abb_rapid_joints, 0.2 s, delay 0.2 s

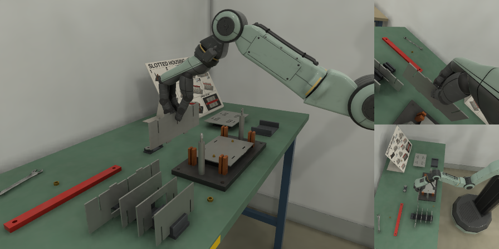R joints 18 28 94 0 -82 0, 723 -193 176, 6 -2 -100, 95 -32 6, 0, tips 20 49 148, 27 67 150, 6 64 149, -17 61 145. Torso joints 692. Base. Camera 623 490 390, 10 -94 -33, -100 -10 -2
MoveAbsJ [18.3,28.3,94.4,-0.3,-82.2,0.4], vmax, fine, tool0;
g_MoveTo 0.0;
Set_thumb [19.9,49.2,147.8];
Set_index [26.5,66.8,149.7];
Set_middle [5.7,64.0,148.9];
Set_ring [-16.6,60.5,145.2];
Set_torso [691.6];
Set_base [0.0,0.0,0.0];

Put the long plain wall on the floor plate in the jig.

MoveAbsJ [28.2,24.6,99.2,6.1,-84.0,-7.9], vmax, fine, tool0;
Set_thumb [22.7,70.9,138.4];
Set_index [26.2,52.4,143.9];
Set_middle [6.0,59.5,146.6];
Set_ring [-16.2,58.7,144.3];
